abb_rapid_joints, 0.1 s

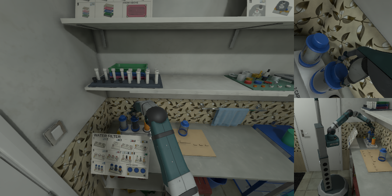R joints -4 47 73 22 0, 769 69 202, 0 0 -100, 100 8 0, 17, tips -6 24 124, 35 68 125, 7 45 70. Torso joints 731. Base. Camera 27 149 847, 83 -23 -50, -27 -96 0
MoveAbsJ [-4.4,47.1,73.5,22.4,-0.1], vmax, fine, tool0;
g_MoveTo 16.6;
Set_thumb [-6.2,24.5,124.2];
Set_index [35.3,67.5,125.3];
Set_middle [6.6,44.6,69.8];
Set_torso [730.8];
Set_base [0.0,0.0,0.0];

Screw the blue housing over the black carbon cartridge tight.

g_MoveTo 4.4;
Set_thumb [4.8,28.5,124.2];
Set_index [27.2,61.5,123.3];
Set_middle [6.6,44.6,69.9];
Set_base [-0.1,0.0,0.0];
